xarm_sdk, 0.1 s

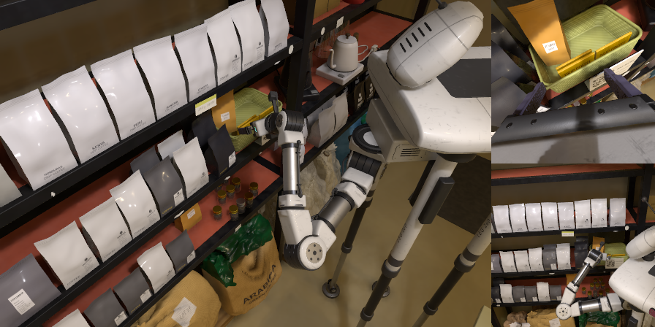R 571 -180 1179, 35 -72 -60, -90 -44 0, 110. Camera 673 813 1954, -5 -72 -69, -100 6 0
arm.set_servo_cartesian([571.0, -180.3, 1178.6, -179.7, -53.4, -64.3])
arm.set_gripper_position(850)

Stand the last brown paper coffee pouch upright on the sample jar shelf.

arm.set_servo_cartesian([588.9, -225.5, 1191.1, -178.9, -58.4, -59.4])
